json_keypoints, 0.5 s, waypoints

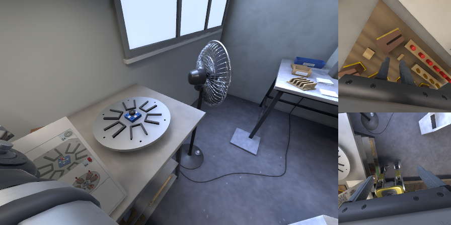R 375 -149 1286, 0 0 -100, 0 -100 0, 110. L 50 563 983, 1 0 -100, -96 -29 0, 26. Base. Head 28 41. Camera 115 40 1352, 67 36 -65, 47 -88 0
{"right": {"points": [375.6, -149.2, 1405.6, 375.5, -84.0, 1285.6, 375.5, -214.0, 1285.5]}, "left": {"points": [48.9, 562.9, 1103.0, 27.7, 556.1, 982.8, 71.4, 569.3, 983.1]}, "base": [0.0, 0.0, 0.000], "head": [0.490, 0.708]}

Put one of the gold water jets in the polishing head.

{"right": {"points": [374.9, -148.6, 1405.9, 375.0, -83.5, 1286.0, 374.9, -213.5, 1285.9]}, "left": {"points": [-60.2, 579.9, 1075.0, -79.4, 567.2, 955.1, -41.9, 593.3, 955.0]}, "base": [-0.1, 0.0, 0.000], "head": [0.489, 0.707]}
